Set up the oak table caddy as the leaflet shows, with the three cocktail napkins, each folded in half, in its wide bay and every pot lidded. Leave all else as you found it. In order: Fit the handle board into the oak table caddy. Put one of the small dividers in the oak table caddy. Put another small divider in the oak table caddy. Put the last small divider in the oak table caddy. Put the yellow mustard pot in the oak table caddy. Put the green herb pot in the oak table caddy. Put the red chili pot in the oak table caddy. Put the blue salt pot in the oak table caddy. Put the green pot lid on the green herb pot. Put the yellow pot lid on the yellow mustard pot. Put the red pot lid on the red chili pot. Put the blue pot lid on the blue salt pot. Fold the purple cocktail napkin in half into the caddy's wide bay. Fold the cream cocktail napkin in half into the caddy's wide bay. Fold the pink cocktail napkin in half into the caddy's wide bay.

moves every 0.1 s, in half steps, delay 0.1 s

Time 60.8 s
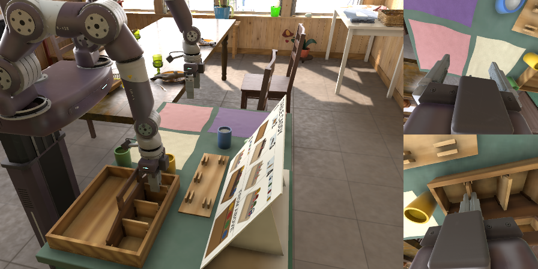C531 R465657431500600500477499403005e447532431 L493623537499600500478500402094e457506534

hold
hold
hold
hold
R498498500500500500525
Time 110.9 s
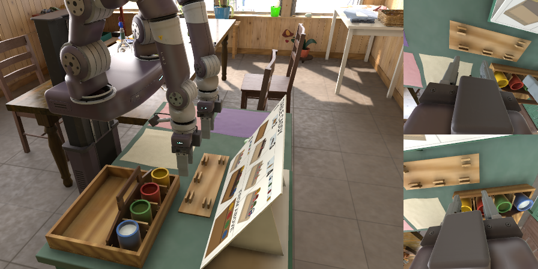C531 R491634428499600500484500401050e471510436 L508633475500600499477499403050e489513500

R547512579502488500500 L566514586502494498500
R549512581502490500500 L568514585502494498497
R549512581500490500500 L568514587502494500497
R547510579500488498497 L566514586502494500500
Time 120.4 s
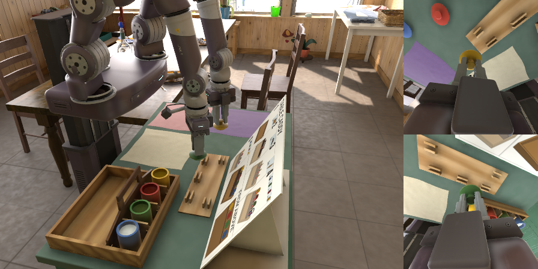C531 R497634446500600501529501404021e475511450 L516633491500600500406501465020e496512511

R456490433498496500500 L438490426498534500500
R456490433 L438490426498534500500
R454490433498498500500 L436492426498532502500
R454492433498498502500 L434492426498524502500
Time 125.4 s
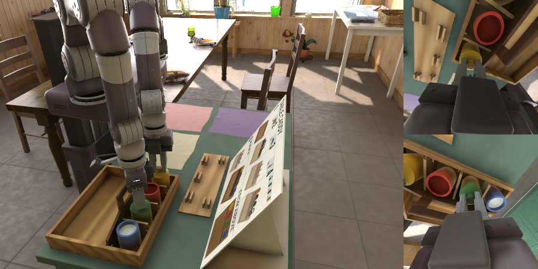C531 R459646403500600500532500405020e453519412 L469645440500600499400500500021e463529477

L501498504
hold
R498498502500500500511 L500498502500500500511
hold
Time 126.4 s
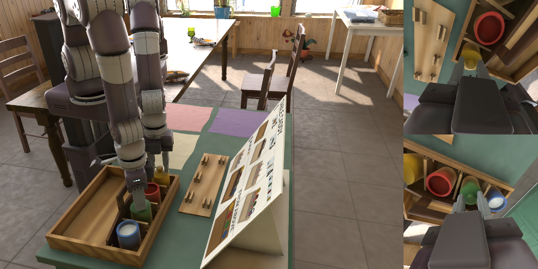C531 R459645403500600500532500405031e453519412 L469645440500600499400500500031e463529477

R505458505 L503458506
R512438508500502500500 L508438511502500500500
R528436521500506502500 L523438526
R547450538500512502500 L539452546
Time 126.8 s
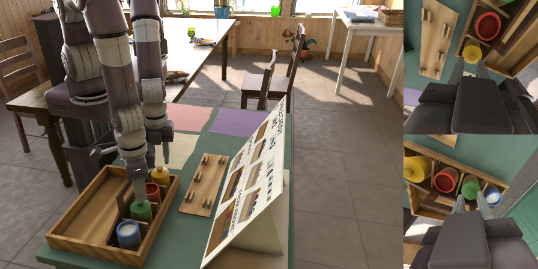C531 R461636404500600500531500405031e451512417 L470636441500600500400500500031e463523480

R568470553500516500500 L558470563
R580488563500516500500 L568486575
R580502573502514500500 L574494582
R575508580502508498503 L574494582
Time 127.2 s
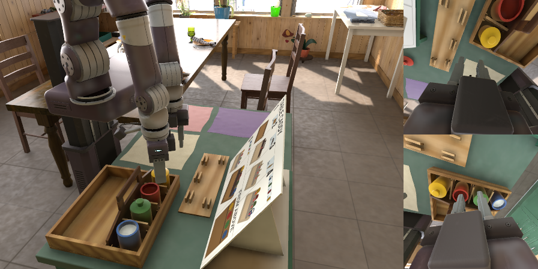C531 R476631415499600499521500402031e457507428 L482630454499600500400499500031e470514488

R572512585502504498500 L574494582502500498500
R568514585 L572496585
R568514587 L566498588502504498500
R568514587502500498504 L563500590502508498500
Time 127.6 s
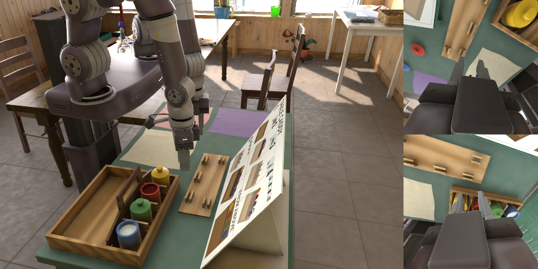C531 R492634434499600499518500402034e470511441 L499630474500600500400500501031e483509500

R566516586 L559502593502510498500
R566516584 L558504595502512498503
R566514584 L556506596502514498500
R566514584502500500503 L553506594502514498500
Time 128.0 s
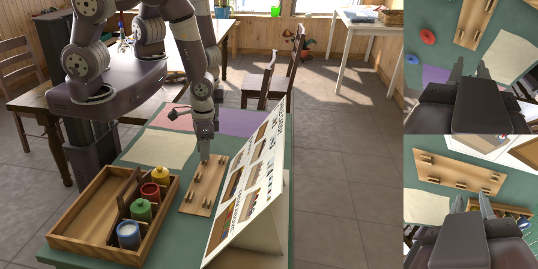C531 R504637449499600499518499402038e477515450 L510630490500600500400500508034e490508507

R566516586 L553506594502514500500
R568516585 L554506596502512500500
R568514585 L554506596502512498500
R568514583502500498503 L553506594502514498503
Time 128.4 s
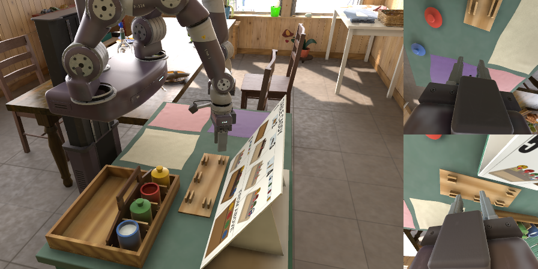C531 R519641466499600499518500402041e484522461 L521632510499600499402500518034e499508520

R567518580 L553506594502514498500
R569524571 L553504594504514497503
R575536556 L553504594504514499500
R578546539 L553506592502512500500
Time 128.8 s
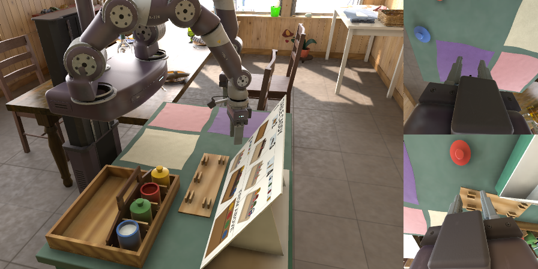C531 R533645482499600499518500402044e490532471 L532633529500600499404500528039e506510533

R573550524 L548506585502512500500
R566546515 L541504572502510498500
R542530509 L527500548502506498500
R521514504 L510498525502504500500
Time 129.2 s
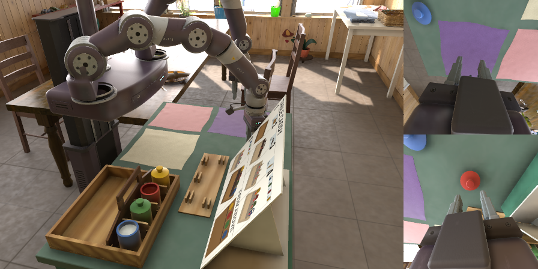C531 R549656487498600500518500402044e498553474 L543634546500600499406500535039e512514546

R506504501 L503498508
hold
hold
hold
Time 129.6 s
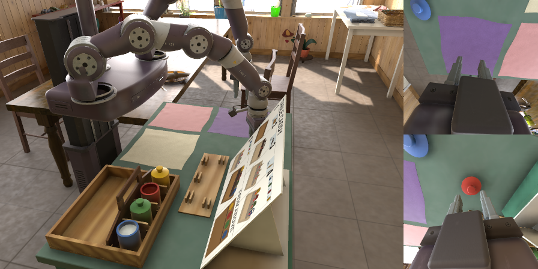C531 R550657487499600500518500402044e498554474 L543634547500600500407500536039e512514547

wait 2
R495498497 L495498497
hold
L495496497
hold
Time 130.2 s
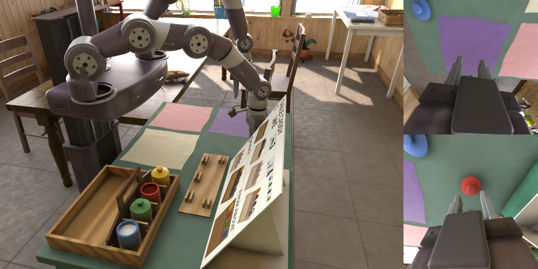C531 R550657487499600500518500402044e498554474 L543634547500600500407500536039e512514547

R498498498 L498498498
hold
hold
R498500498
R500506498500500500497
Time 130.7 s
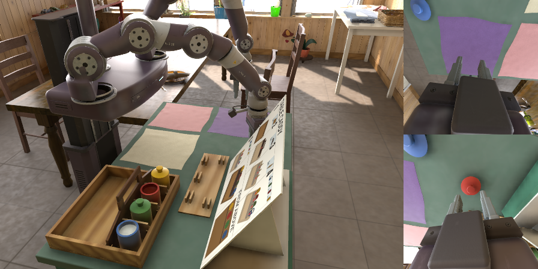C531 R550657487499600500518500402044e498554474 L543634547500600500407500536039e512514547

R502512498500500500497
R502520498
R504526499500500498497
R504528499500500498495
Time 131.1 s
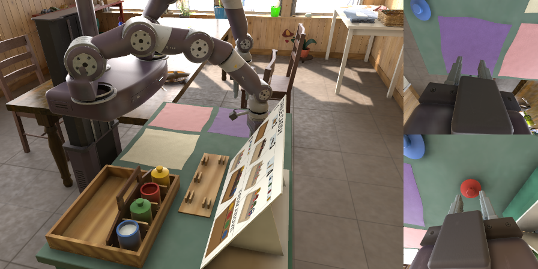C531 R550660487499600500518500402038e499557474 L543634547500600500407500536039e512514547

R502524498
R500516498
R500508498
hold
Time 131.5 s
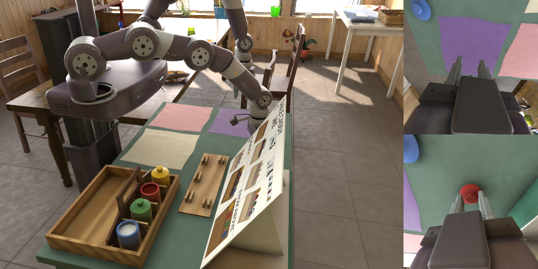C531 R551665487500600500518500402036e499563474 L543634547500600500407500536039e512514547

hold
R498498498
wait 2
R498498498500500500493
hold
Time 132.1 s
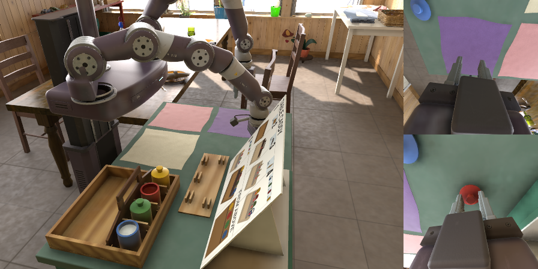C531 R551665487500600500518500402036e499564474 L543634547500600500407500536039e512514547

R498498498500500500493
hold
R498498500500500500493
hold
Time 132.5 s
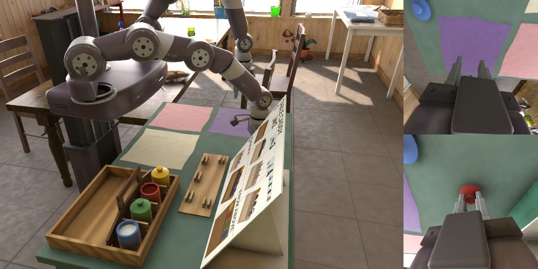C531 R552665487500600500518500402021e499564474 L543634547500600500407500536039e512514547

R498498498502500500493
hold
hold
hold
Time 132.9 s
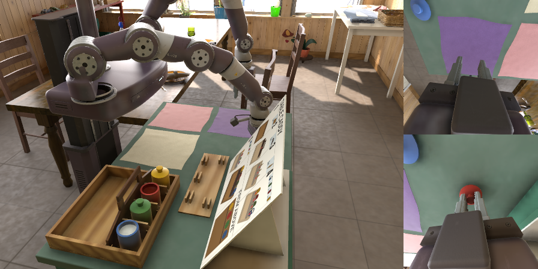C531 R552665487500600500518501402021e499564474 L543634547500600500407500536039e512514547

R496494499
R493486497
R487466494
R476448492
R461438487
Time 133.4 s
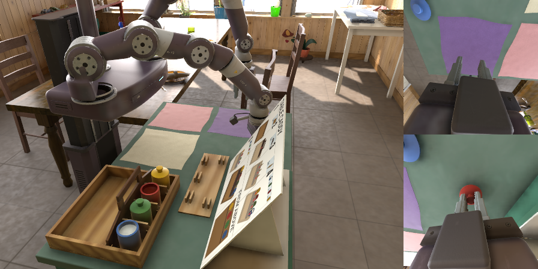C531 R551663486500600501518501402021e499560474 L543634547500600500407500536039e512514547

R447438479
R436442473
R430446470
R425450469
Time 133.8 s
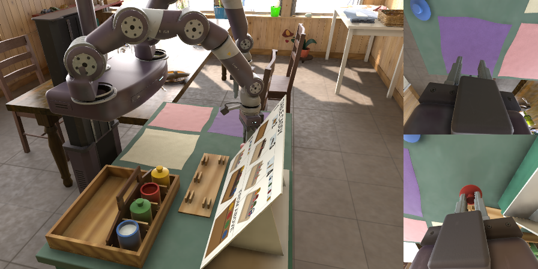C531 R539649482501600501518501402021e493537471 L543634547500600500407500536039e512514547

R425452467498498502500
R428458458
R430466451498496502500
R431476441500496502500
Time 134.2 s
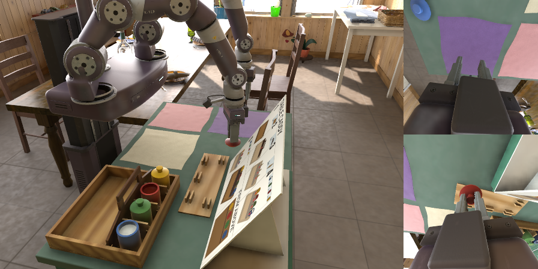C531 R527641475501600500519500402021e487526468 L543634547500600500407500536039e512514547

R434482437500494502500
R438484436
R438484436498494500500
R437486434498494500500
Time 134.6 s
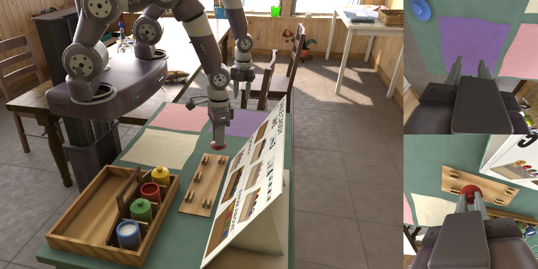C531 R514636463500600501522501402021e480517460 L543634547500600500407500536039e512514547

R435486432498494500500
R435484432498494502500
R435484432498492502500
R435486432
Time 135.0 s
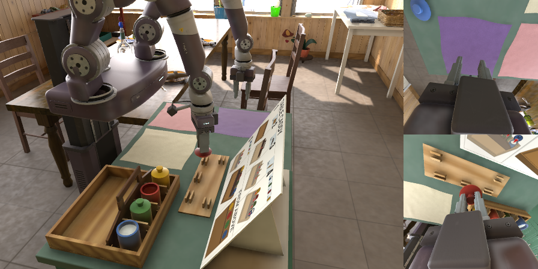C531 R501634449500600500526500403021e473511451 L543634547500600500407500536039e512514547

R435486432500494500500
R434486435500494500500e458482459
R434488439498494500500e457484463
R427492444e460488467
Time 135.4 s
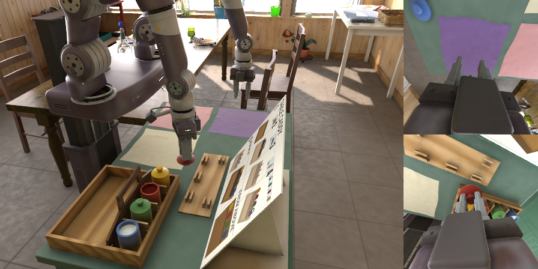C531 R488631435501600501530501405021e465507442 L543634547500600500407500536039e512514547

R424496450498498502500e462490466
R422504459e465498466
R425512467e472506466
R439522476e481516471 Le502500500
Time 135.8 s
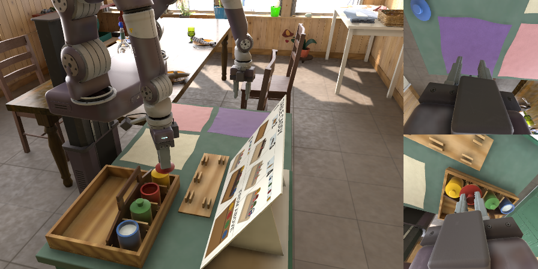C531 R473630425500600501532500405021e457505435 L543634547500600500407500536039e512514547

R455528486e488524478 Le504500499
R474524492e494522487 Le504500499
R487514498e495514497 Le504500499
hold
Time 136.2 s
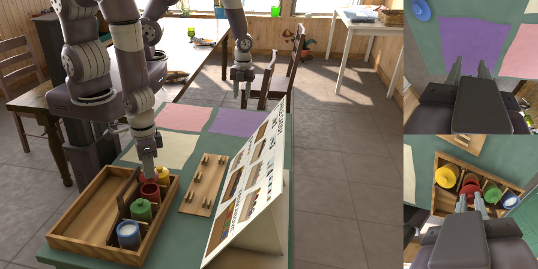C531 R464635422500600500532500405021e454509430 L543634547500600500407500536039e513514547

R498500500
hold
hold
hold
R498500500
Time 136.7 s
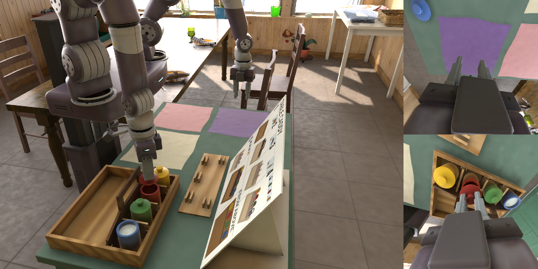C531 R463636422500600500532500405021e453510430 L543634547500600500407500536039e513514547

R496502501
R498506500
R498508498
R498510498
